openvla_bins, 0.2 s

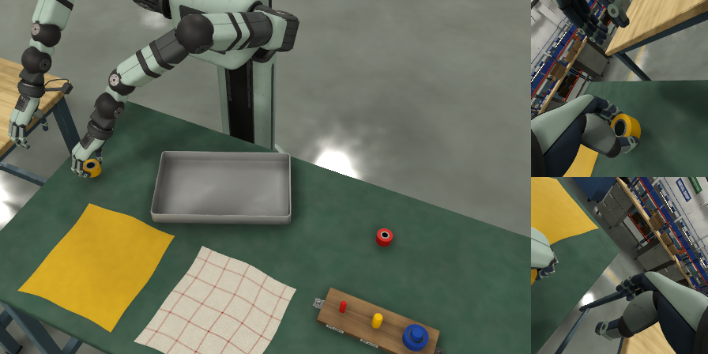R -609 -108 1425, 0 64 77, -49 67 -56, 59, tips 13 4 104, 18 75 105, 3 75 105, -11 75 102. L -477 -31 1472, 0 63 77, 79 -48 39, 36, tips 14 -16 104, 16 -64 105, 2 -65 105, -11 -58 102. Base. Camera 1159, 0 -64 -77

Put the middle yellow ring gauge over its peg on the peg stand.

128 128 128 128 128 128 185 128 128 128 128 128 128 128 128 128 128 128 128 144 120 99 128 120 119 67 128 128 128 128 128 128 128 128 128 128 128 128 128 128 128
